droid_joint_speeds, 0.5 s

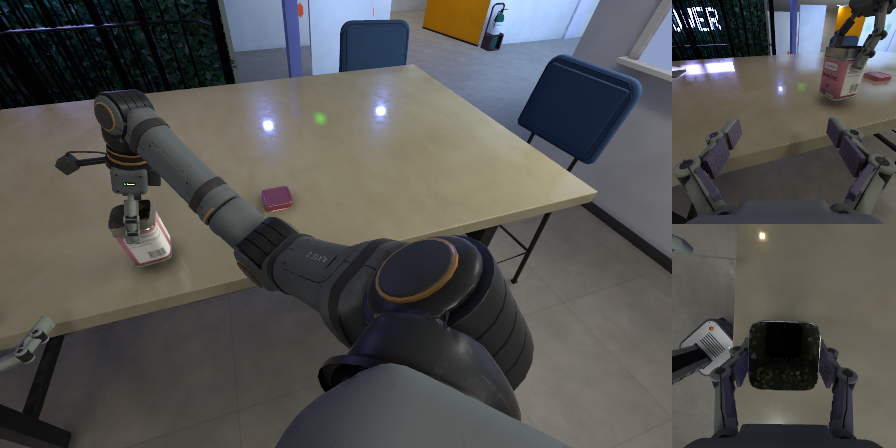R joints 53 16 68 29 -110 -49, 656 -284 111, 21 26 -94, 76 -65 -1, 73. L joints 32 -9 63 69 -58 101, 689 -53 67, 49 -86 -14, -87 -50 0, 106. Torso joints 813. Camera 94 -74 550, 33 -63 -70, -89 -46 0

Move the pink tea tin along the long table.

[0.27, -0.47, -0.45, -0.49, 0.32, 0.48, 0.40, 0.01, -0.01, -0.03, 0.00, 0.01, -0.02, 0.00, 0.000]
